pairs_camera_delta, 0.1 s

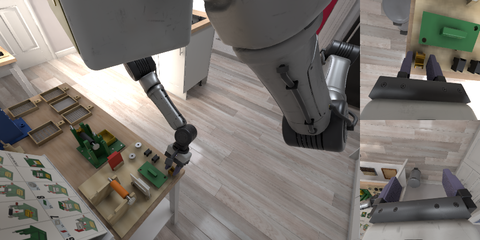R 465 -82 661, -4 64 77, 91 34 -23, 94. L -31 208 760, -32 87 37, -78 -47 42, 34. Base. Camera 721, 3 -69 -72

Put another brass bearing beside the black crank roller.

R: position x=+0 y=+0 z=+0 | L: position x=+1 y=+0 z=+0 rotation rx=+0.1 ry=+0.0 rz=-0.1 grip=-34 | base forward=+0 left=+0 turn_left=+0.0
